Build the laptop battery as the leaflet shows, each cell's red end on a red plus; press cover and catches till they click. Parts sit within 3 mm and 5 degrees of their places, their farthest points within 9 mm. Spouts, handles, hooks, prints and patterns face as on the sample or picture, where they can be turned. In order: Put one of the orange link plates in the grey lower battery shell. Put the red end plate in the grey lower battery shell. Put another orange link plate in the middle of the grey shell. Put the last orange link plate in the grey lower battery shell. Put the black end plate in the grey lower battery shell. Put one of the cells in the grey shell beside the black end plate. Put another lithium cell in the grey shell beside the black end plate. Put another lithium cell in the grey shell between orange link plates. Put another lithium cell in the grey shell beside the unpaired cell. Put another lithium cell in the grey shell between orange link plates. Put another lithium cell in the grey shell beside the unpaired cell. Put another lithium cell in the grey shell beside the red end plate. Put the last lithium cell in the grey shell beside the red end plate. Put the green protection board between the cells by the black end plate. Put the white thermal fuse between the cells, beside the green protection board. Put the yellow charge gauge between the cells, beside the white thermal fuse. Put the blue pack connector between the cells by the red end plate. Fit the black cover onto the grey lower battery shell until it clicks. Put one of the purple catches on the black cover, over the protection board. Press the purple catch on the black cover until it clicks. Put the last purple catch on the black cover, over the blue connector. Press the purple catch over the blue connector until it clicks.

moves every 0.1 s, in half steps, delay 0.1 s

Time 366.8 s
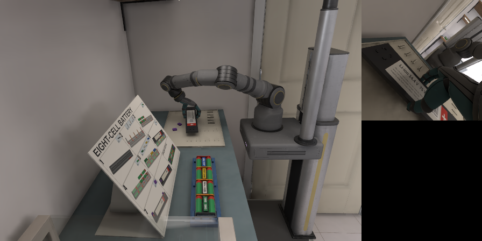C524 R507622535500600500600500499053t513507605i518572605m503573605e544561489

R500484500
hold
hold
hold
R505490486e506498485
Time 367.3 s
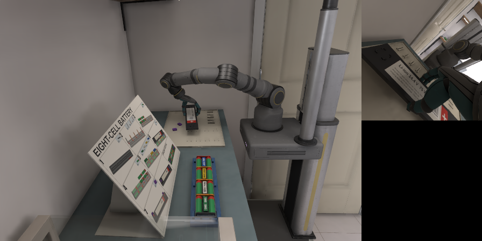C524 R507619535500600500600500499053t513507605i518572605m504573605e545560489

R510480470500496500500
R520472447500486500500
R525468431500476500500
R527472425498466499500
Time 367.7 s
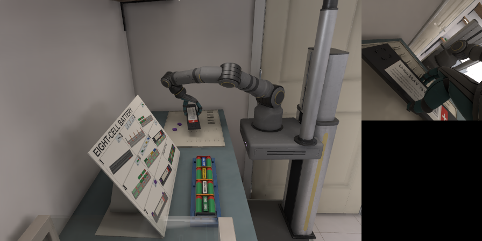C524 R509616529500600500600500503053t513507605i518572605m504573605e547558486

R527478425498458499500
R526484429498454499500
R525488431500452500500
R524492433500452500500
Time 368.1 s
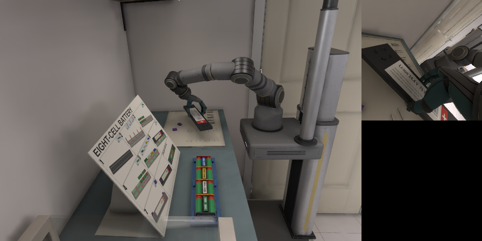C524 R513612517500600500596500527053t513507605i518572605m504573605e557552476

R522496434498450499500
R524496435498450499500
R524498435498452499500
R524498435500452500500
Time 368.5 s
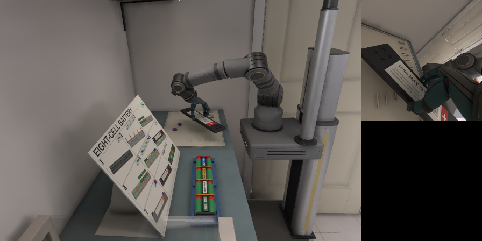C524 R517612506500600500585500553053t513507605i518572605m504573605e568548470

R522498434500452500500
R522498434498452499500
R522500434498452499500
R522500434498452499500
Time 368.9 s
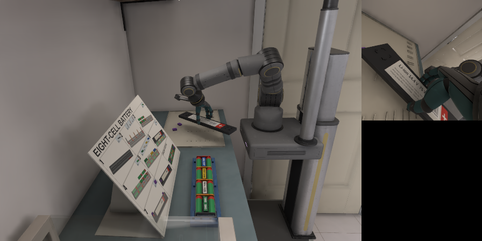C524 R521612494500600499567500574053t513507605i518572605m504573605e579544467

R522500434500452500500
R524498435500452500500e558490496
R524498435500450500500
R524498435498450499500
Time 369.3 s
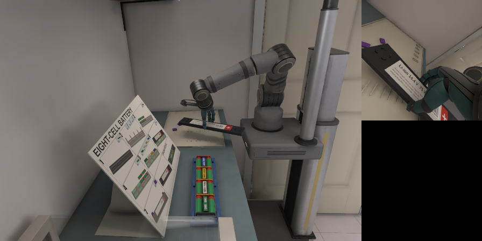C524 R525612483500600500544500590053t513507605i518572605m504573605e588541466

R522500434498450499500
R522500434498452499500
R522500434500452500500
R524498435500452500500
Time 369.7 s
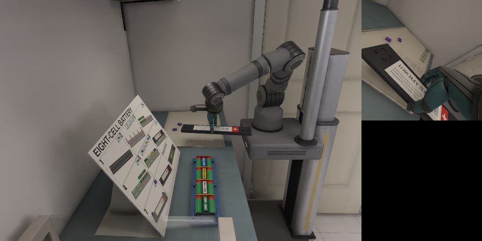C524 R528612472501600499517500598053t513507605i518572605m504573605e597540467

R521498436500452500500
R521500436498452499500e523484520
R521500436498452499500e513482522
R520498435500452500500e504480528
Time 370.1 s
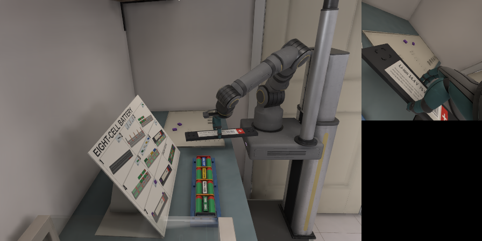C524 R532612461501600500490500599053t513507605i518572605m504573605e602538469

R518498433500450500500e503484522
R514498432500450500500e505492514
R509498432498450499500
R505498431498452499500
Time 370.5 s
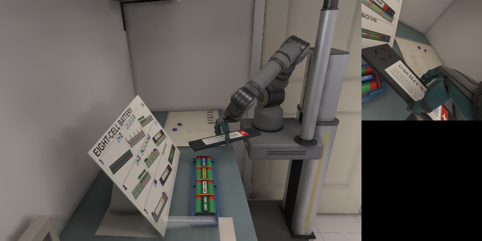C524 R535612450501600501462500593053t513507605i518572605m504573605e603535472

R498498430500452500500e499504494
R492500431500452500500
R485500434500452500500
R478500436498452499500
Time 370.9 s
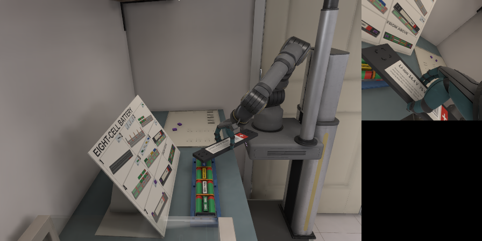C524 R535612438501600501438500579053t513507605i518572605m504573605e604536472

R473498437498452499500
R469498439500450500500
R465498441500450500500
R461498443500450500500
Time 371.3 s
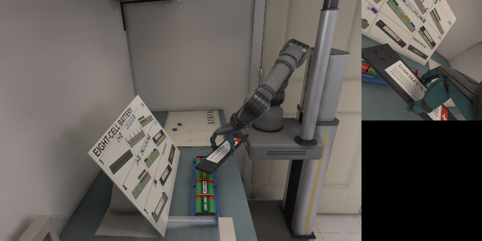C524 R531612427502600502419500559053t513507605i518572605m504573605e602538469

R458498443498452499500
R457498445499452502500
R455498443499452502500
R450500437499452502500t503532493
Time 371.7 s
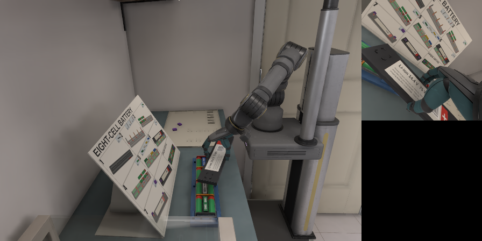C524 R524612418501600502406500534053t513507605i518572605m504573605e599540467

R444504432500456500500
R444508432498466499500
R449512439498478499500
R464520455
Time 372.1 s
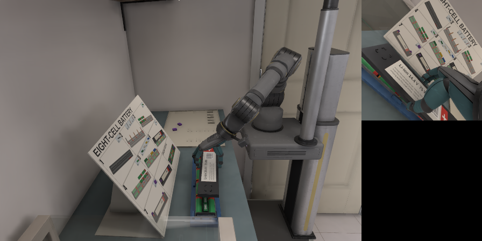C524 R515613406501600503401500511053t514507605i518572605m504573605e593544463

R478526473
R488528489
R495526496
R497520500
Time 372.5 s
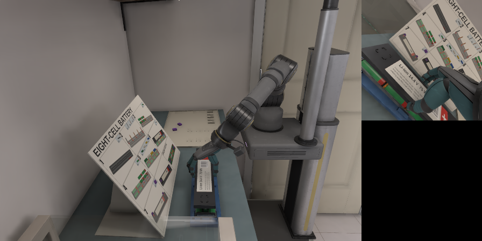C524 R512617401501600502400501508053t514507605i518572605m504573605e588549458

R499518502
hold
R499506502
hold
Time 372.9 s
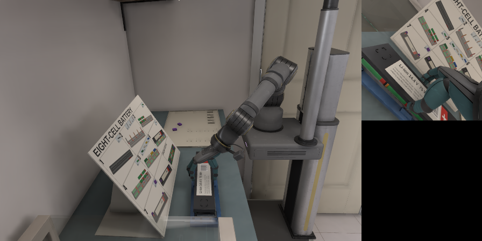C524 R512620401501600502400501508053t514507605i518572605m504573605e588551458

hold
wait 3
R502500501503498500500
R502500501504498501500
R502504501506498499500
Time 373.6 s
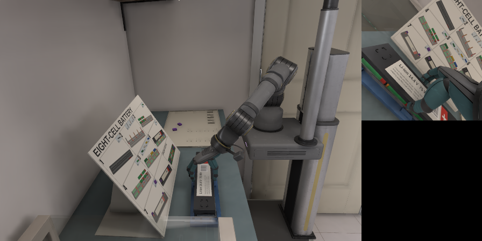C524 R512620401501600503400501508053t514507605i518572605m504573605e588551457

R500506500506498499500
R499508502
R499506502
R499504504
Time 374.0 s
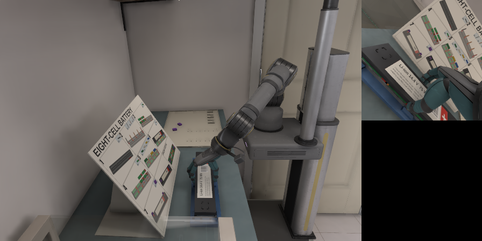C524 R512621401501600506400501507053t514507605i518572605m504573605e587552457

R501502506
R500500507
R501500506
R499502504497500500500
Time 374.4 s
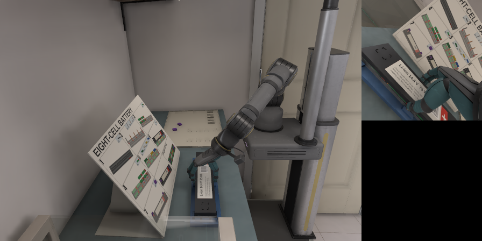C524 R512622402501600506400501507053t514507605i518572605m504573605e587552457

hold
R499504502494500501500t501532493
R499504502
R499504502
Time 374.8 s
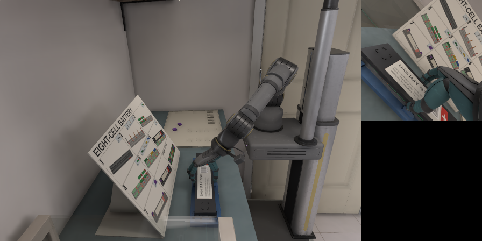C524 R512623402501600504400500507053t514507605i518572605m504573605e588552457

hold
hold
hold
hold
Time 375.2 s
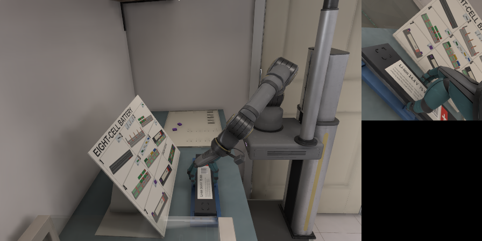C524 R512623401501600503400500507053t514507605i518572605m504573605e588551457

hold
hold
hold
R499500502t501536491i499477497m500487498
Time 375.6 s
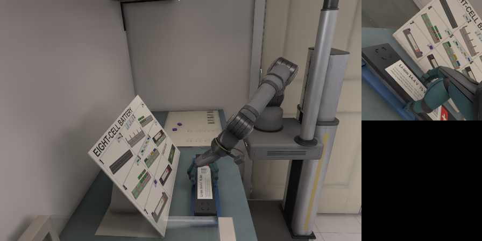C524 R512623401501600503400500507053t514507605i518572605m504573605e588551457

R499502502t502539490i499475496m500486498
R499506502t502539489
R500508503i499474496m500486497
R500514503t502539489
R499520502
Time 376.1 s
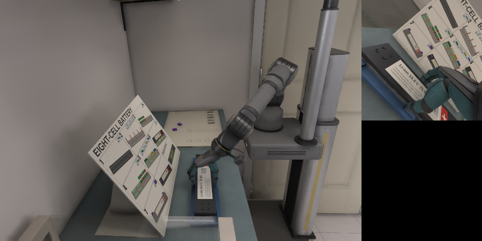C524 R512623401500600503400500507053t513507604i518572605m504573605e588552457

R499524502
R499528502
R500528503
R499530504
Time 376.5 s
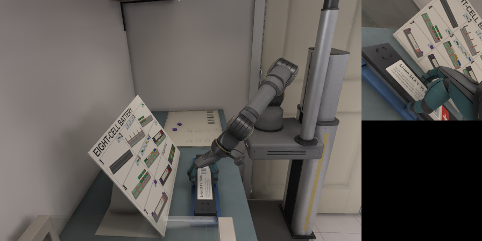C524 R512624401500600503400500507053t513507604i518572605m503572605e588552456

hold
R500528503
R500520503
R500514503
R500506503
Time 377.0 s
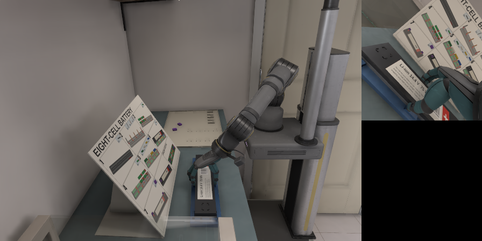C524 R512624401499600502400499507053t513507604i518572605m503572604e588552456

R500502503
R500498503
R500496503
R500494503
